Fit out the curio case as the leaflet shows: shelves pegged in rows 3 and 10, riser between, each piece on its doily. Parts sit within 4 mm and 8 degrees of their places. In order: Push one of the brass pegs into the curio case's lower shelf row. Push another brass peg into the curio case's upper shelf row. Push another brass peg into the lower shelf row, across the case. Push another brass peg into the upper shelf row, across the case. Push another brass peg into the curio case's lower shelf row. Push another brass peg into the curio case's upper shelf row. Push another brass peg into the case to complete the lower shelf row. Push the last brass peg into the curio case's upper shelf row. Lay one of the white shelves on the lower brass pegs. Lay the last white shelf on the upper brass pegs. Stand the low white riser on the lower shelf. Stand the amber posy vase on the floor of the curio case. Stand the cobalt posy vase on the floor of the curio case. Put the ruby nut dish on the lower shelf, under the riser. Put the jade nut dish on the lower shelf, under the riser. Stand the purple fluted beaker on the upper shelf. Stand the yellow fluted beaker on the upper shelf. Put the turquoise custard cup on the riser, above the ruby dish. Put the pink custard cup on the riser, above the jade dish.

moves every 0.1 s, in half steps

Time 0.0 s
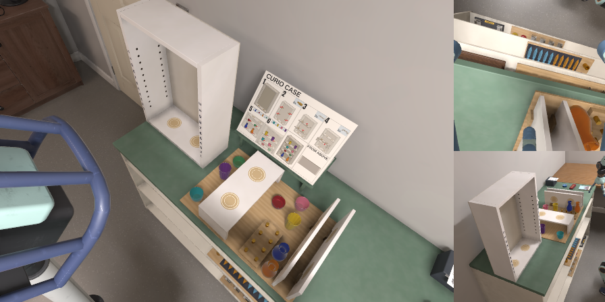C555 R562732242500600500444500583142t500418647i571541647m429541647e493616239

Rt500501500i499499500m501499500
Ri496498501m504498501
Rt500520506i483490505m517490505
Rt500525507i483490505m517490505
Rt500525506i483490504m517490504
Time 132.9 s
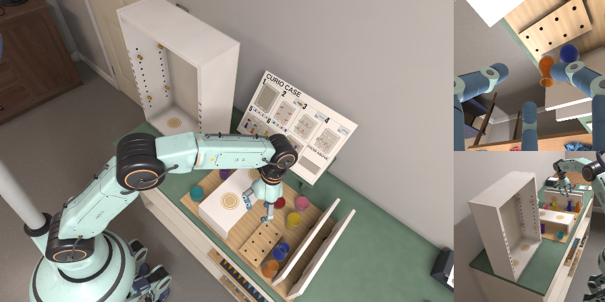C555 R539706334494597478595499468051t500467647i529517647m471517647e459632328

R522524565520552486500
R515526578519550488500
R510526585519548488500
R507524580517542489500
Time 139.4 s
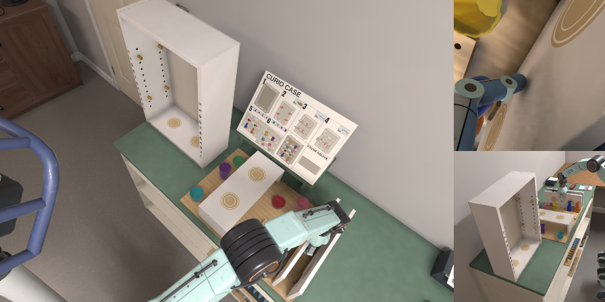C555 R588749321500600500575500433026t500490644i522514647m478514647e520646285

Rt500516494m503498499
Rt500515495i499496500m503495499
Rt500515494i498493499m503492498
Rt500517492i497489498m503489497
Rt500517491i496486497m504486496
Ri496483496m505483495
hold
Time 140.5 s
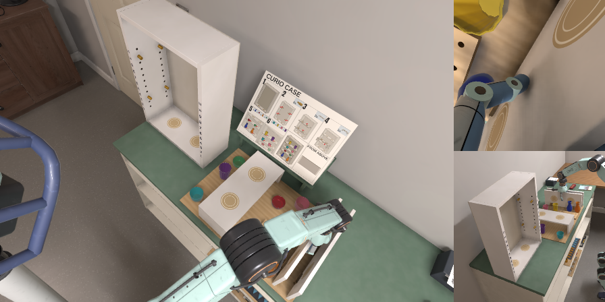C555 R589745321500600500575500433024t500492646i522514648m478514647e519645285

R496430497
R495416494
R489404492
R478402491496492500500
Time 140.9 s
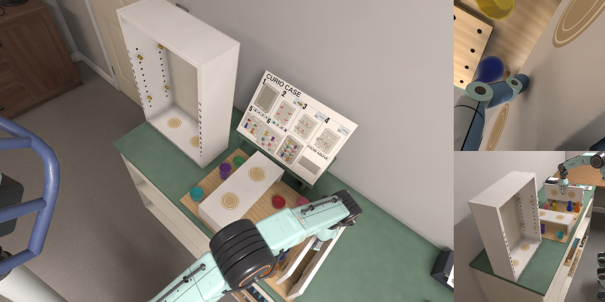C555 R587727320501600500575500434024t500492646i522514648m478514647e514638282

R462412492492484502500
R440424497486472503500
R421438500480462501500
R409446502478454500500
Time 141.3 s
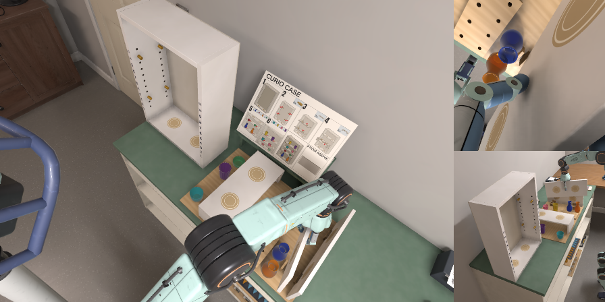C555 R573711319502599489588493454024t500492646i522514648m478514647e503628280

R404452502476450501500
R403456504475448504500
R404460506475448504500
R405462508474448502500
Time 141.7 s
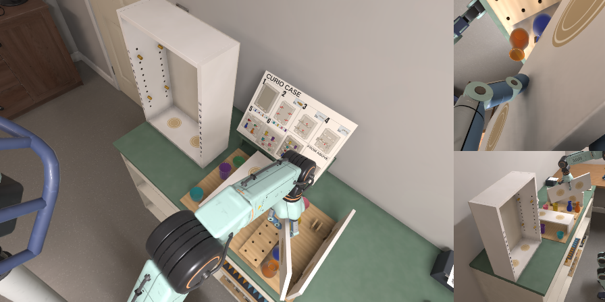C555 R555703319507596475599489487024t500492647i522514648m478514647e488620278

R406464510472448503500
R409466510473450505500
R412468513475450504500
R413472515475450504500
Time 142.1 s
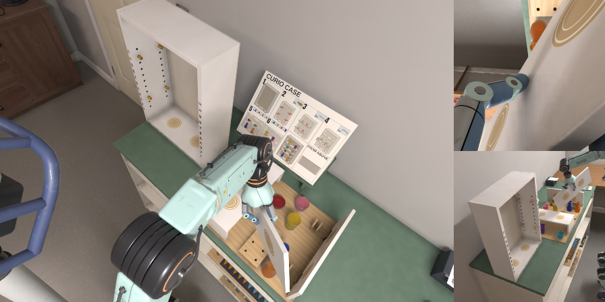C555 R533695321521589460594493532024t500492647i522514648m478514647e477615275

R414474517473450505500
R415476518472450503500
R418478519472450503500
R419480521472450503500
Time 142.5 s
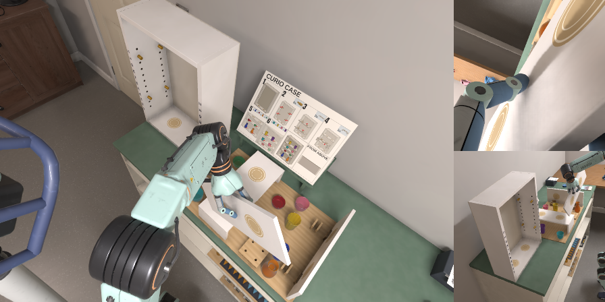C555 R516690325536581453575504566024t500492647i522513648m479514647e470614274

R424482523474452502500
R425484525471452501500
R426484526471452501500
R427488528471452501500
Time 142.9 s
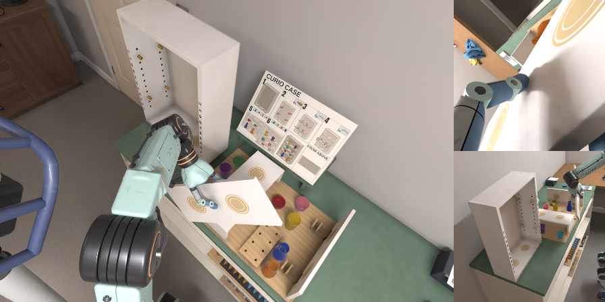C555 R500686330554571454546521586024t500492647i522514648m479514647e465614276

R427490528470452499500
R431492528470452498500
R433494532470452498500
R434496534471454497500
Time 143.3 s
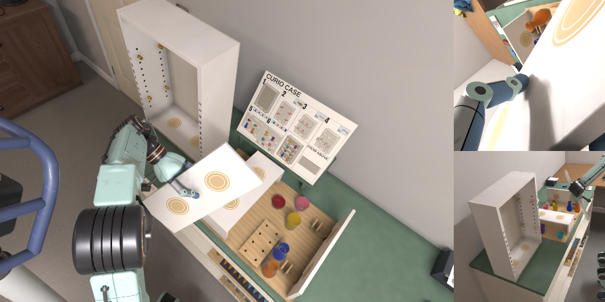C555 R485685337571560462514541590024t500492647i522514648m479514647e459615281

R435498535470454495500
R439500538470454493500
R441502539470454493500
R442506541470456493500
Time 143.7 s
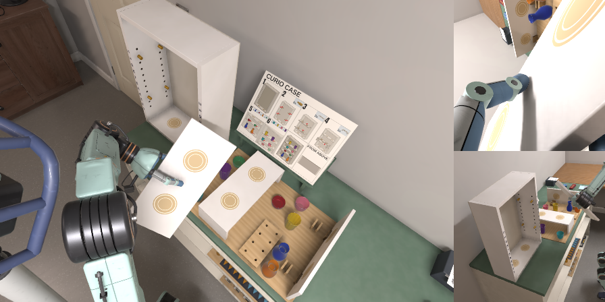C555 R472685346585548478486561578024t500492647i522514648m479514647e452618287

R445506542470456490500
R446508543470454489500
R447510545470454486500
R449514546471454483500
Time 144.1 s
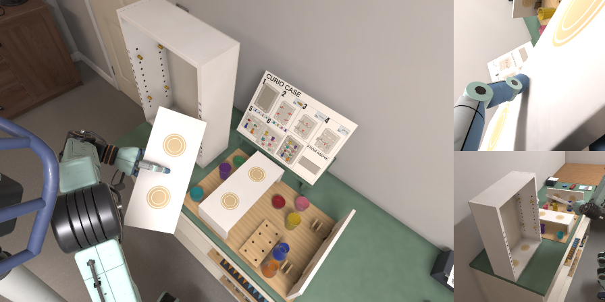C555 R461686355592538496471577557024t500492646i522514648m479514647e443622292

R451516550471456483500i499498498m500498499
R455516552471456483500i498497497m500496499
R456518554472456481500i498494497m500492499
R458522555473456478500t500515491i497487496m500485498
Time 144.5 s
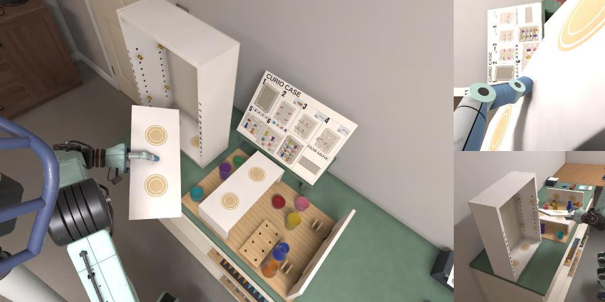C555 R450690369594525523469592524025t500496645i522519647m478519647e436626296

R458524559473454478500i495483495m503484496
R462526562475456477500i493481495m505482496
R465528563477456473500
R466530566478456471500
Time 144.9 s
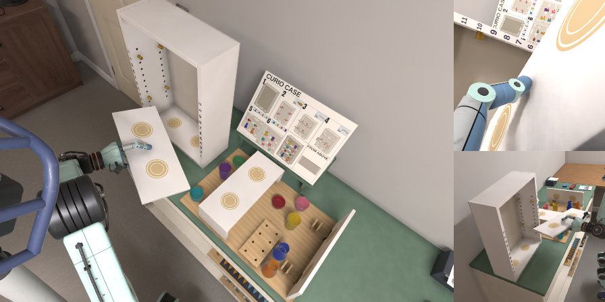C555 R440696384585514550485599498024t500495645i522517646m479517647e431631301

R469532567478458471500
R472536573480456470500
R475536574482456469500
R475538575485458467500
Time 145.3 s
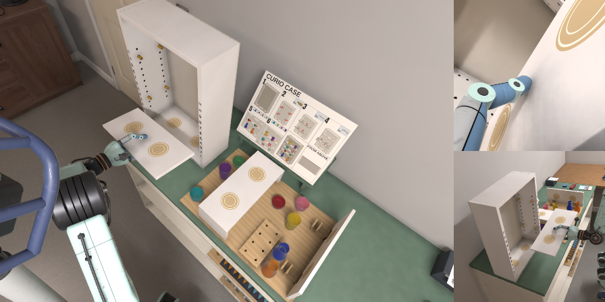C555 R433704400568505573512598482024t500495645i521517647m478517647e428637307

R476538577487460471500
R475536575490468476500
R477532570493476481500
R481524559497486490500
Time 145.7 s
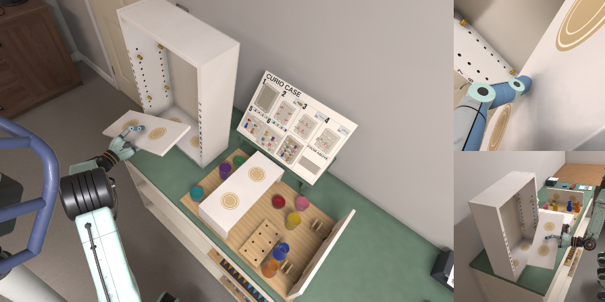C555 R427712417552500586533592480024t500495645i521517647m478517647e428646315

R485516546498494496500
R492506524500498500500
hold
hold
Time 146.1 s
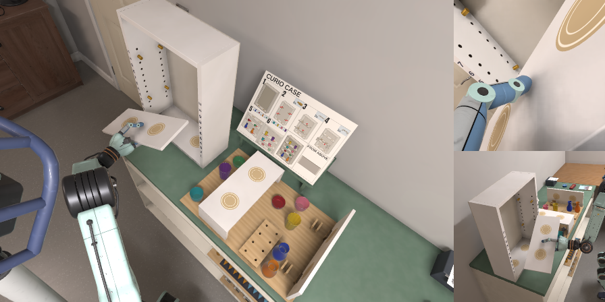C555 R425714421550500586534592480024t500495645i521517647m478517647e427651318

hold
hold
hold
R507498505503506505500
R515500512508512512500
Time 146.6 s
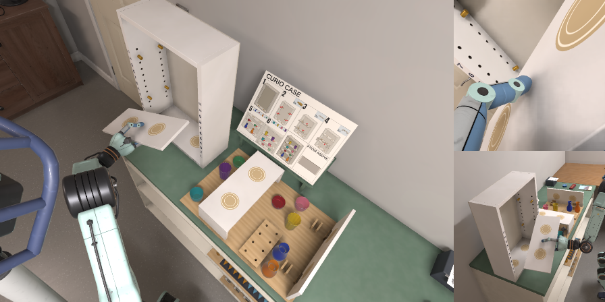C555 R426714422552500586532593480024t500495646i521517647m478517647e427651318

R522504518511516517500
R526504520512520519500
R528500524510518515500
R530500528507512510500
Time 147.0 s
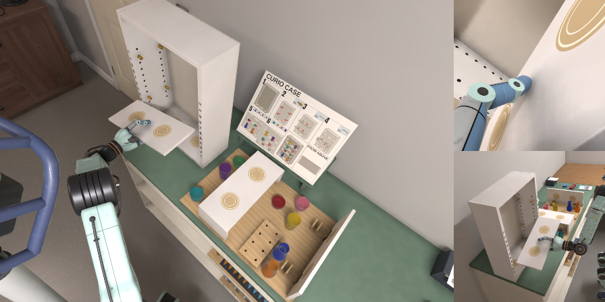C555 R431715426563501578518597485024t500495645i521517647m478517647e427657321

R535500534505506506500
R538500539
R543498545
R548498550500500500500
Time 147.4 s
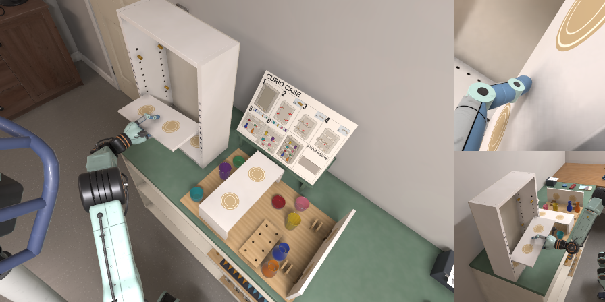C555 R440715435565501576514598486024t500495645i521517647m478517647e430662325

R551498557
R552498559
R552502554503498501500
R547506548505498504500
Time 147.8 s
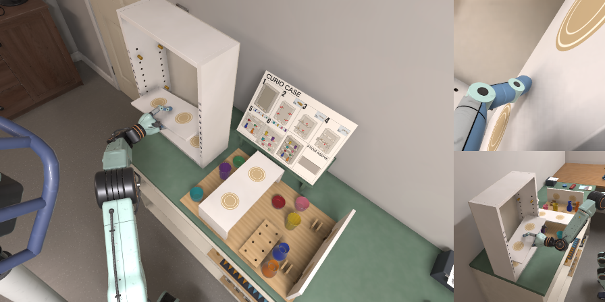C555 R451716448565501576514598487024t500495645i521517647m478517647e436669330

R536514540506500508500
R528520533510500511500
R523524527513498512500
R523524522513498512500
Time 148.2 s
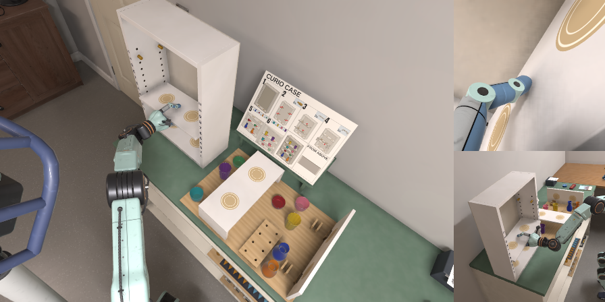C555 R458720455565501576506600494024t500495645i521517647m478517647e439679334

R519522520509498509500
R516516519505500506500
R514510515505500504500
R510504511
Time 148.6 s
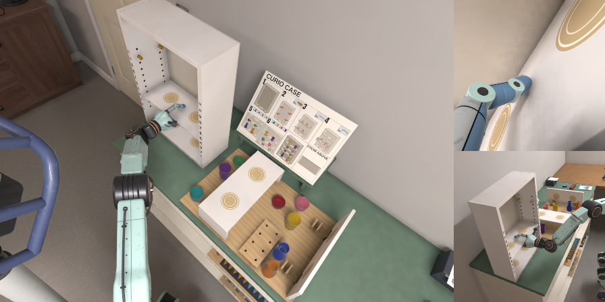C555 R462724460565501576500600499024t500495645i521517647m478517647e440686336

R505500504
hold
hold
R499498498
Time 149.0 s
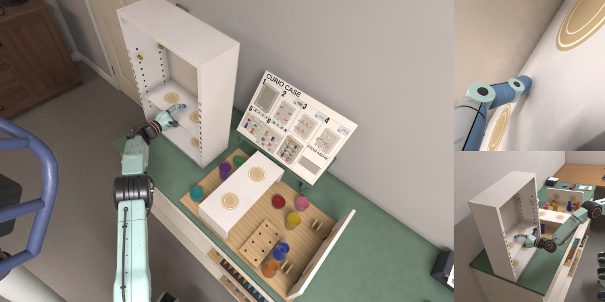C555 R462725460565501576500600499024t500495645i521517647m479517647e440687336

R495500496
R495502494
R495502494
R496506497
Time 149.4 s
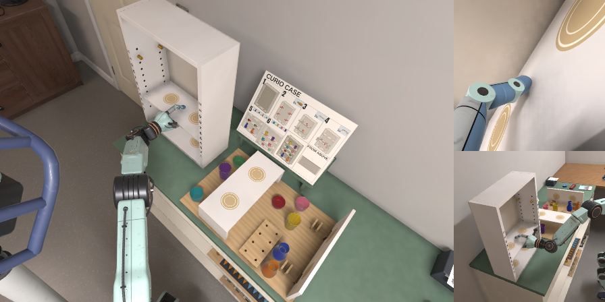C555 R461725459565501576500600499024t500495646i521517647m478517647e440686336

R500510500
R500508500
hold
hold
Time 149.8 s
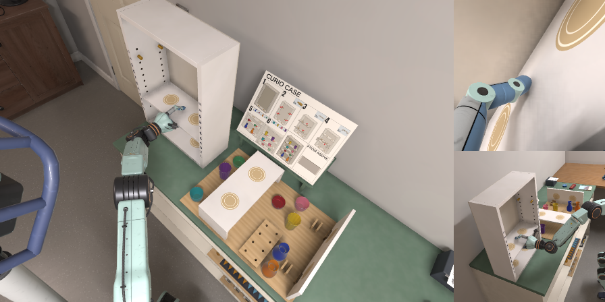C555 R461727459565501576500600499024t500495646i521517647m478517647e440687336

hold
hold
Rt500508496i500498500m500498500
Rt500501500i500501500m500501500
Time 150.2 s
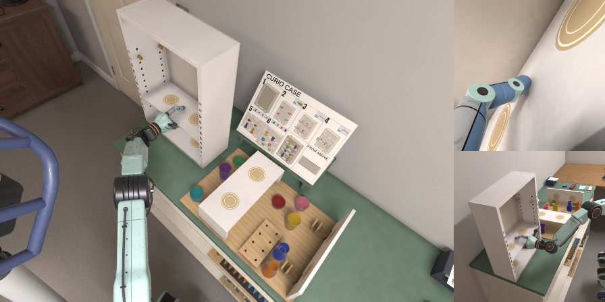C555 R461727459565501576500600499025t500494646i522518647m478518648e440687336

R500502500t500498500i502501500m498501500
Rt500496500i504501500m496501500
R501504502t500483499i510503499m490502499
R500504500t500476499i514504500m487504499
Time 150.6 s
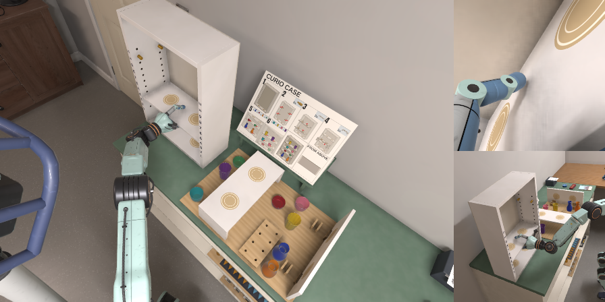C555 R461727459565501576500600499041t500482646i528520647m472519647e440688336

R495504494t500479500i509502500m492501499
R486502485t500489501i502498500m499498500
R471502470i496496500m505496500
R459500454i494496500
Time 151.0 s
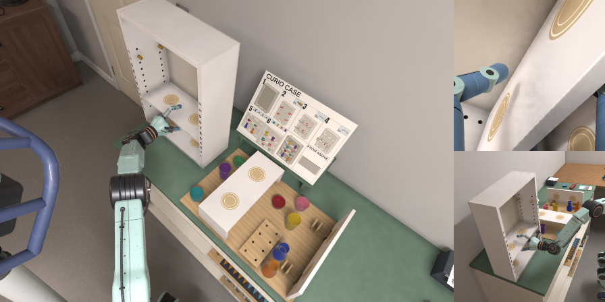C555 R457728454565501576500600499055t500467647i532519647m469518647e438684335

R449500440m503498500
R448498432502504504500
R464496429505512509500i499499500
R488496428507520514500
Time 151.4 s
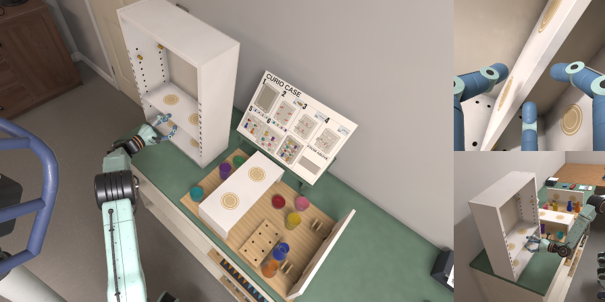C555 R448728439568502573496600502051t500467647i529517647m471517647e433674331

R515494427512530523500
R533492429516536528500
R545492430519540528500
R552492431520544530500
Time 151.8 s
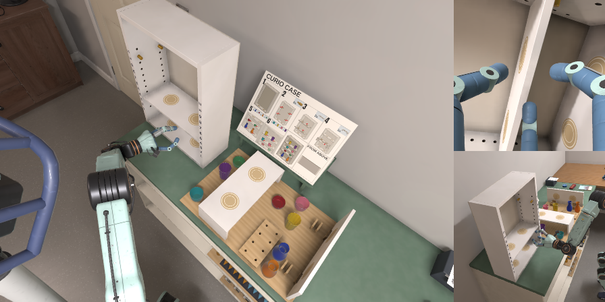C555 R456726423584509554478596518050t500467647i528516647m471517647e432666328

R555492432522544529500
R556490433523544528500
R556490433524544526500
R559490434526546525500
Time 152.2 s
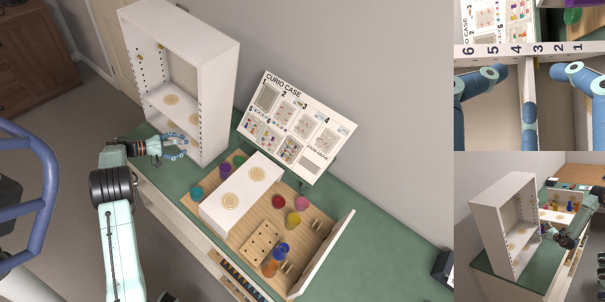C555 R468724408594520529469585542050t500467647i528516647m471517647e436660326

R558492437525546523500
R559492436527546522500
R560490438529544521500
R563490439530546519500
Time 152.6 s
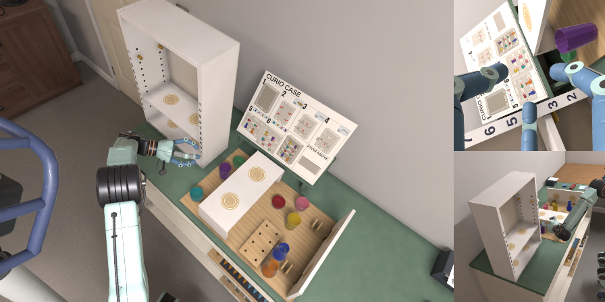C555 R482723393595532503474568568050t500467647i528516647m471517647e443653324

R562492441529546517500
R562492441529546517500
R564490441530546514500
R563490443529546512500
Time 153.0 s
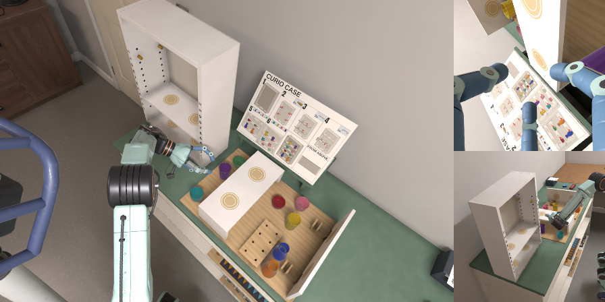C555 R495721380587545480495549587050t500467647i528516647m471517647e452647321

R564490445530546510500
R564490445530546510500
R567490446530544510500
R568492445529546508500
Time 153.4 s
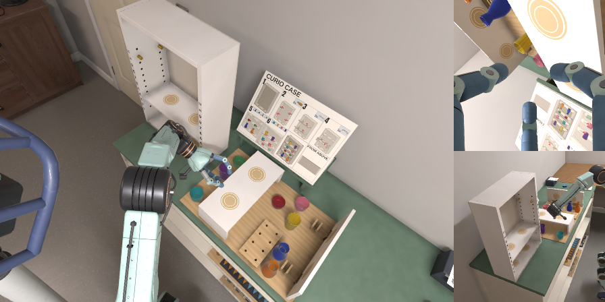C555 R509720367574557464523528593050t500467647i528516647m471517647e462640315

R568492448528546506500
R569490449530546505500
R570490449530546505500
R571490446529546503500
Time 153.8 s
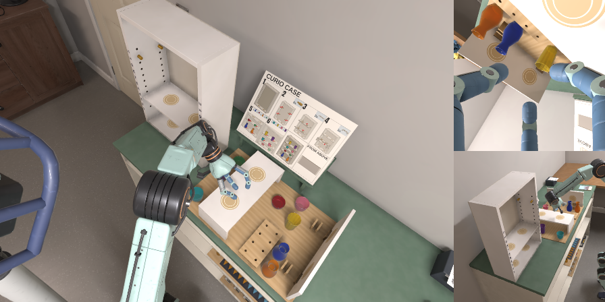C555 R522718357559568456551512585050t500467647i528516647m471517647e473635309

R570490449527546504500
R571490450526546503500
R572492452528546502500
R574492451528548502500
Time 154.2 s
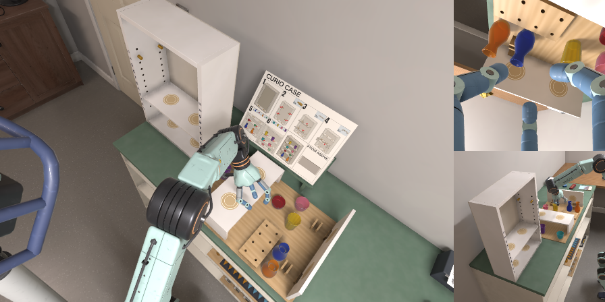C555 R540717344538580454581496559050t500467647i528516647m471517647e482632302

R576490450527548500500
R575490453525546501500
R577490452527548500500
R577492454527546500500
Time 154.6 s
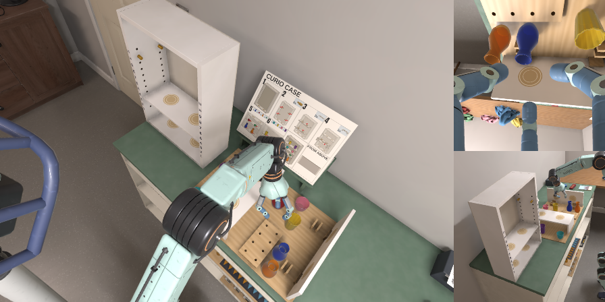C555 R556715334521589460596488524050t500467647i528516647m471517647e492631295

R577492454525546501500
R577492454524548499500
R580492455524548499500
R582492454527546500500
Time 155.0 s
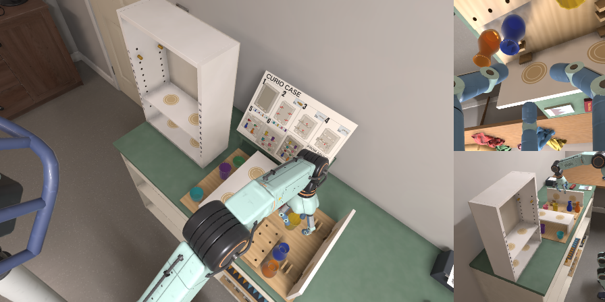C555 R573713324508596472598487486050t500467647i528516647m471517647e502632289

R583492456527546500500
R583492456524548499500
R584494457524548499500
R582496458524546499500
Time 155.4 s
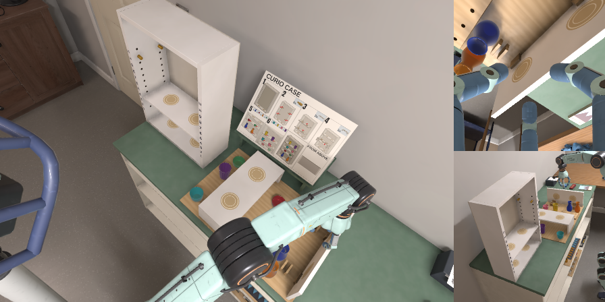C555 R589712317502599487588492453050t500467647i528516647m471517647e513637282

R568510466521536501500
R552524474516528501500
R533534485511518499500
R516538492505510497500
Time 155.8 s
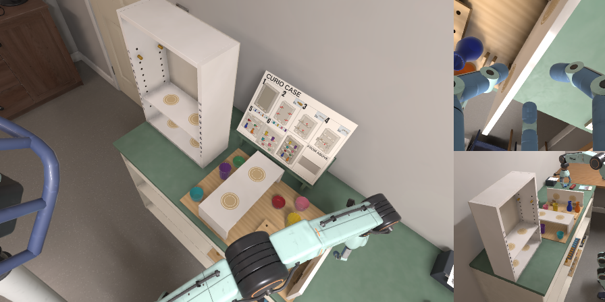C555 R601717311499600500575500434050t500467647i528516647m471517647e522643278

R505524497
hold
hold
R499516498
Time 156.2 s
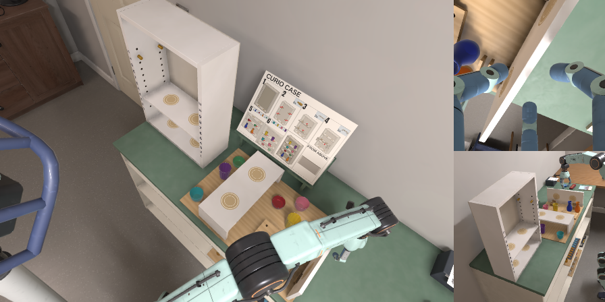C555 R602720311500600500574500433050t500467647i528516647m471517647e522643278

R498534496
R497552495
R498562496
R499570498
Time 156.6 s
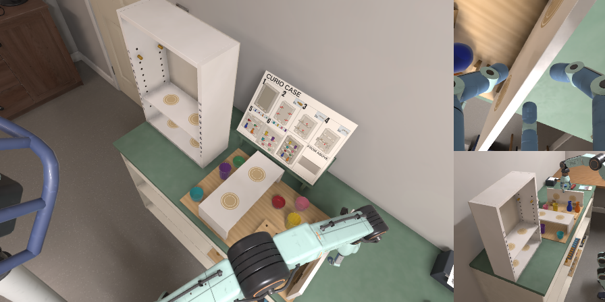C555 R601732310500600500574500433050t500467647i528516647m471517647e523645278

R499574498
R498570501
R497560504
R495548503
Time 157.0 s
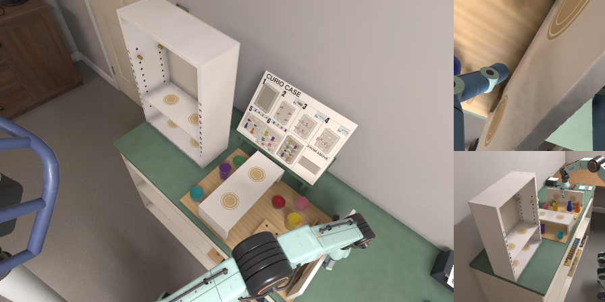C555 R601745310500600500574500433050t500467647i528516647m471517647e526649280

R496532505
R497516504
hold
hold
hold
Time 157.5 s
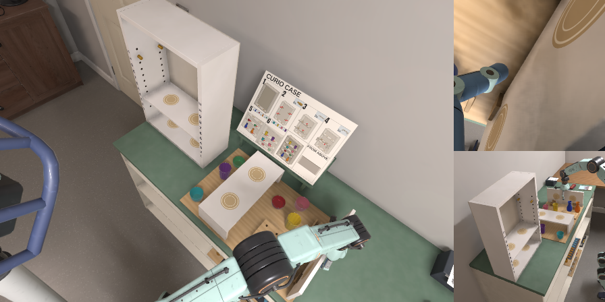C555 R600749311500600500574500433050t500467647i528516647m471517647e527651281

Rt500510502i493496500m507495500
Rt500517498
Rt500519496
Rt500520494m504498500
